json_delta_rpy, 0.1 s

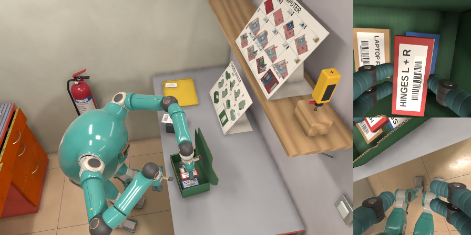R 418 -188 168, 0 35 -94, 0 -94 -35, 39, tips 0 -29 145, 12 28 146, -12 28 147. L 548 -79 89, 4 3 -100, 47 -88 -1, 35, tips 0 25 145, 12 -27 146, -12 -28 146. Base. Camera 708 -869 1404, -17 66 -73, 98 20 -5

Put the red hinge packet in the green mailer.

{"right": {"grip": 0.32}, "left": {"position": {"x": 0.4, "y": -0.6, "z": -15.6}, "grip": 0.16}}
